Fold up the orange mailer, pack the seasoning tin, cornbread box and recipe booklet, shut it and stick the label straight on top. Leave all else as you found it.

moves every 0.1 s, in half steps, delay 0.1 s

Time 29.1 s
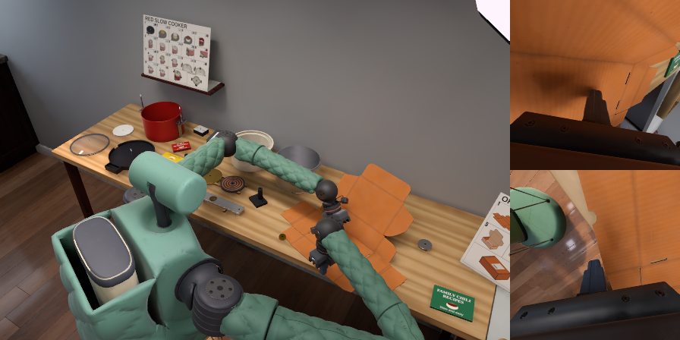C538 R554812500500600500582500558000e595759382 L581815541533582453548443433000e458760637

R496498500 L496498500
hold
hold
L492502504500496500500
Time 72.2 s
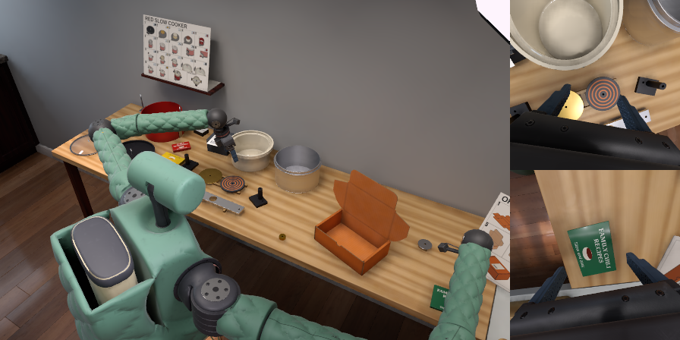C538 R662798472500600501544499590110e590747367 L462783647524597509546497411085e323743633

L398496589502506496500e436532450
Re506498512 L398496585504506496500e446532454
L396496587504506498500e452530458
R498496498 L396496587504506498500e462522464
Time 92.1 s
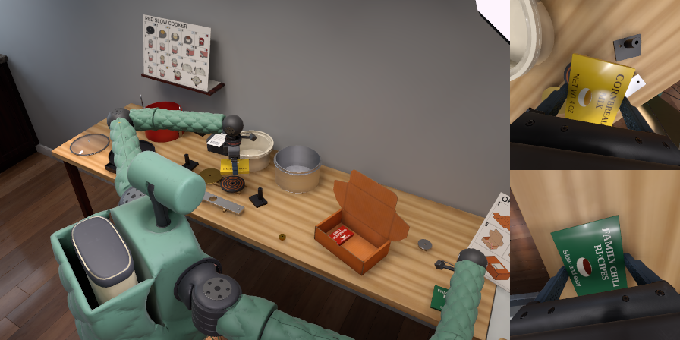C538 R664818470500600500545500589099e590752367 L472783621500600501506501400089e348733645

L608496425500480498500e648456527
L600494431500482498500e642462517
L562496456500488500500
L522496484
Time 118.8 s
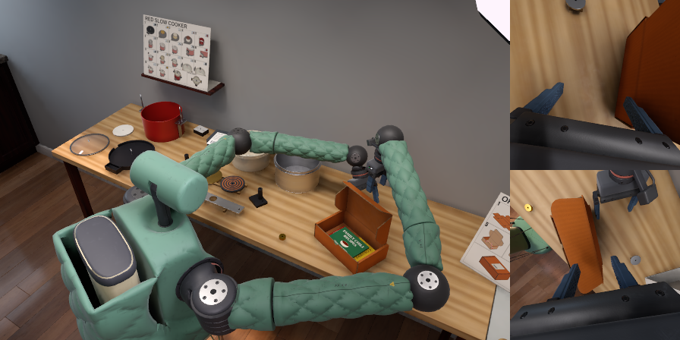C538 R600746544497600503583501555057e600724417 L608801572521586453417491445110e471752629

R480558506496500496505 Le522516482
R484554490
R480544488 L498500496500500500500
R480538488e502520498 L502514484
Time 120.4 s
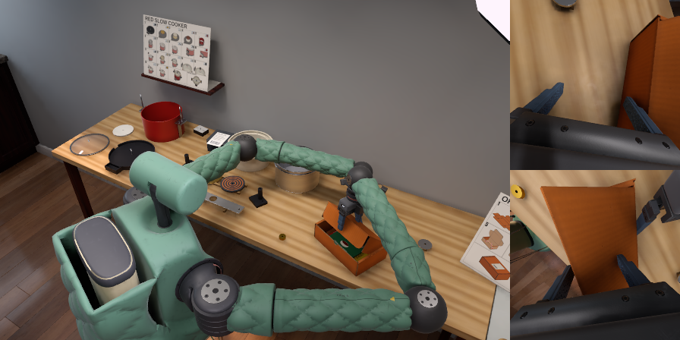C538 R580786534497600498583504555078e601740412 L611810561521586454417491445110e478757624

R490536496516500474500
R492530498508500486500
R492524498502500498505 L498498500
R494518498496500506500
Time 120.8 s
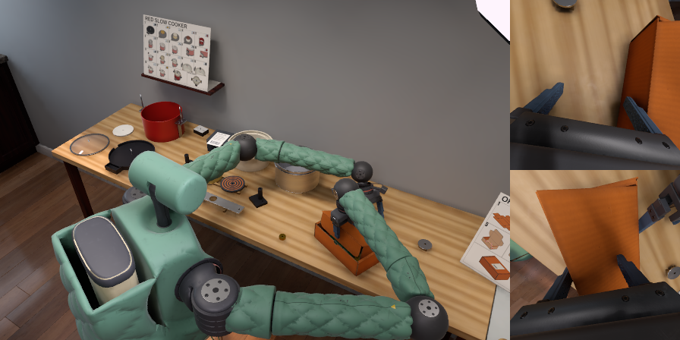C538 R578793533512599508583486554078e601743407 L611810561521586454417491445110e478756624

R494514498492500514524
R488510494490500516500
R480508488490500514507
R478506488490500514500
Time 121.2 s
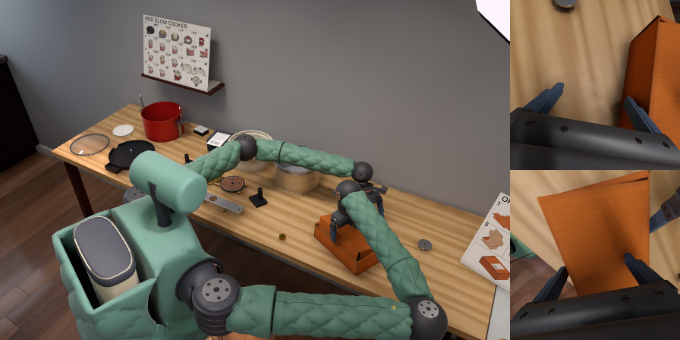C538 R577796532504600503583495555108e601744407 L611811561521586454417491445110e478756624

R484504492490500516500 L496492502
R490506498 L494472522
R494510498496500504500e502504512 L488452542502500500500
R494508500e500504514 L470438558508500498500e476470520
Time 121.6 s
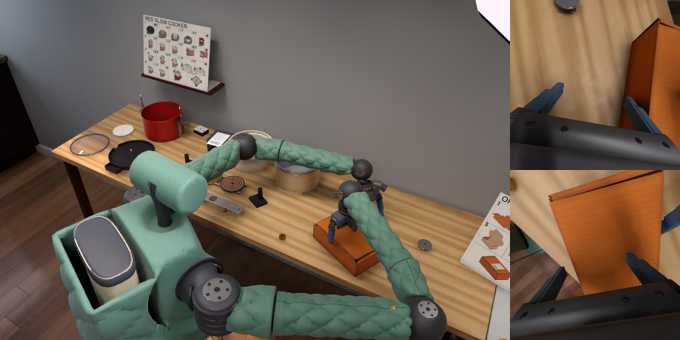C538 R575798531496600498584504555109e601746408 L611807564522586454417491445110e477755624

R496502500 L450434562516500498500e460450530
R496494500 L442426566520500496500
R496486498 L440438562520500498500
R498464500 L442430566522500498500
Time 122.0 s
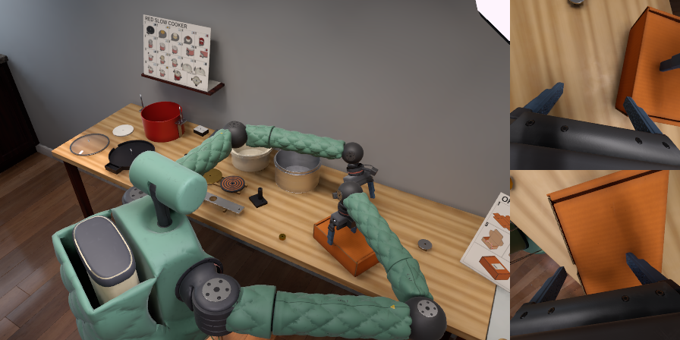C538 R574798531496600497583505555108e601746408 L599792579524591466417501444110e464742634

R498448502 L446436560520500498500e458454522
R496462500 L464460538512500498500
R496484500
hold
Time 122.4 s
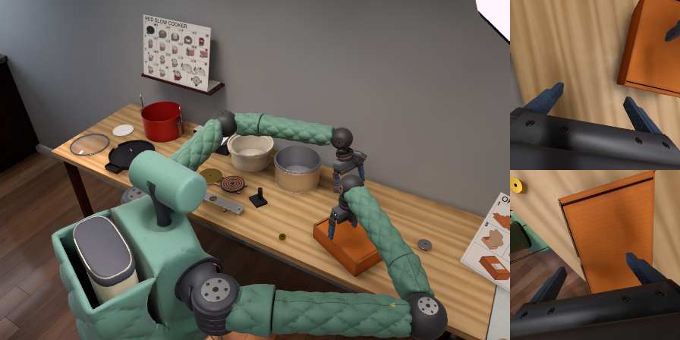C538 R574791531496600497584505555108e601742408 L592783588525593475417508445110e457735638

L500498498
hold
hold
hold
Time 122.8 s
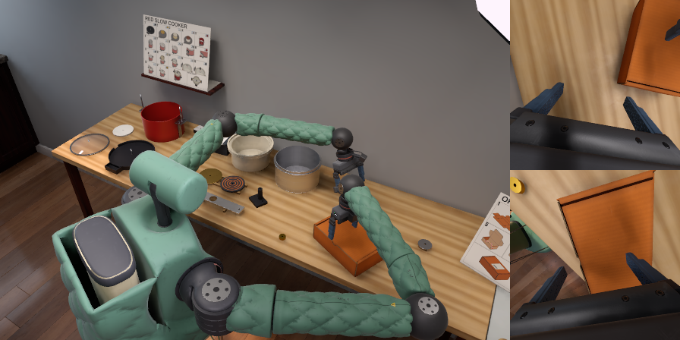C538 R575791531496600497583505555108e601743409 L592784588525594475417507445110e457735638

R496496498 L496494498
hold
hold
hold
R534492484504500502474 L446492530508494500486
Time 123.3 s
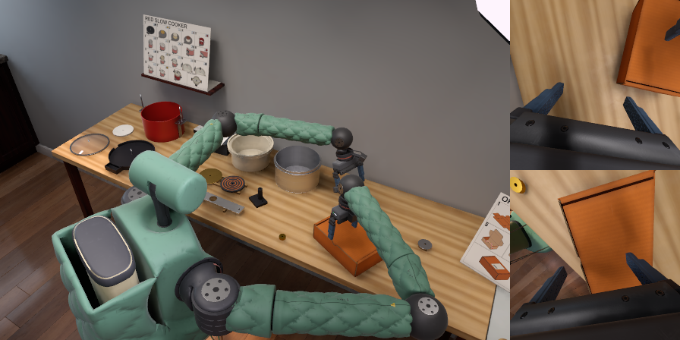C538 R574791531496600497583505555108e601742408 L592783587525594475417507445110e457735638

R570486466510500502460e494506442 L396488559516488500473e416484538
R584482456514500502460e490506428 L372482573520486498500e390478545
R582482458514500502460e490510438 L374480569520486498471e392478537
R586486458512502504460e490514444 L374484573520486498500e386484533
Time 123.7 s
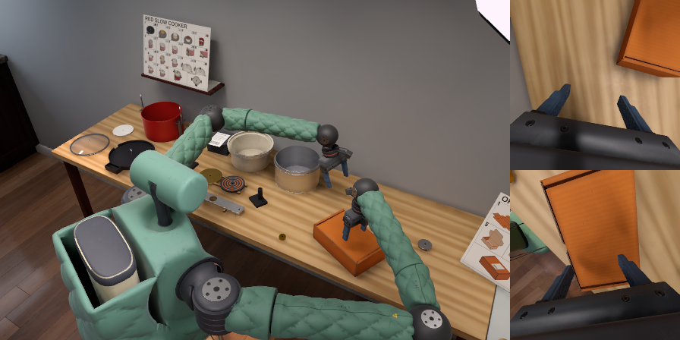C538 R586789525494600503583503555070e599743397 L576782597527595486421513440083e440731645

R580486464512502504460e490512456 L380486571520486498487e390494527
R550490478 L380490571520486498500e390496521
L378492571518486498500e384500517
R498498500500500498500 L374494573518486498500e378506513
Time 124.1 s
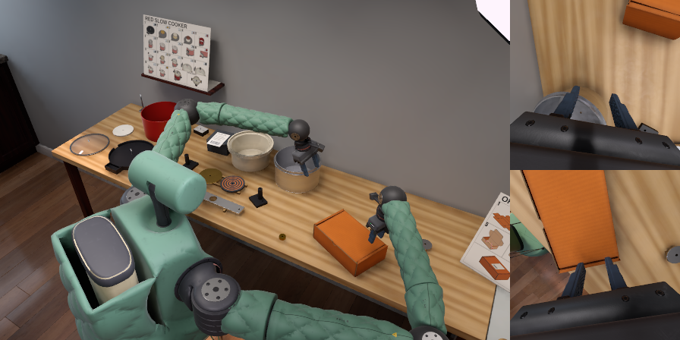C538 R602787517491599512584501555028e597744385 L547779613530595505429526434055e406727652

L372498573520486496500e380508505
L376502569520486496500
L380502567520486496500
L380504567520486496500
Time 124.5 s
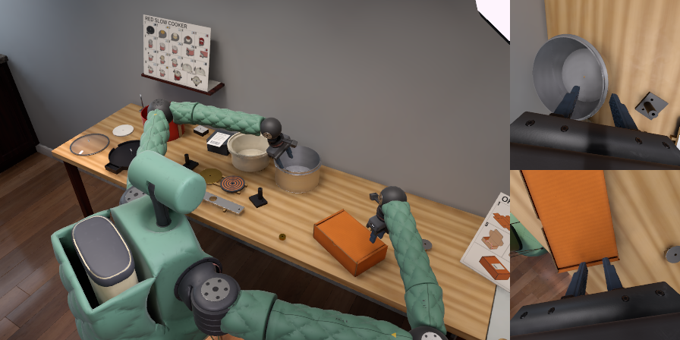C538 R602787517492599512584500555028e597744385 L523779627532593520436536432055e384729652

L380504569518486494500e380524479
L380502569518486492500e376524471
R500496498 L378500567520486492500e374532465
L380500565520488494500e380534459
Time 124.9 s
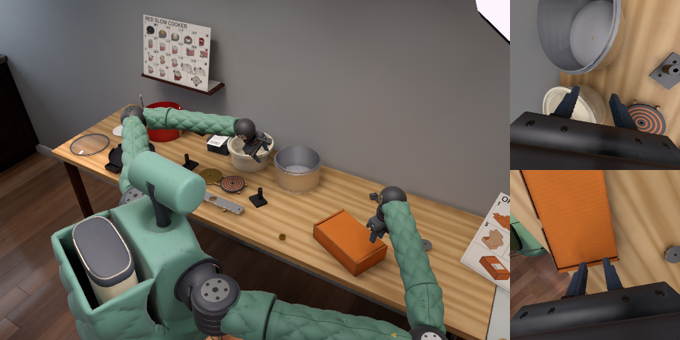C538 R602787518492599512584500555028e597745385 L497780642533587536446549432055e354735647

L378500567520488492500e378534449
L378500567520488490500
L380500567520488490500
L380500565520488490500
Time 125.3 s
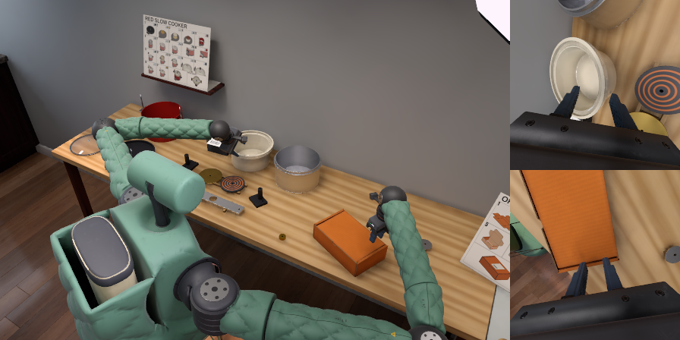C538 R602786518492599512584500555028e597744385 L468781659535577553456563436055e319745630

L380500565518488490500
L378502571518488490500e406530416
L380510577520488490500e414534416
L424526572520488488500e454520452
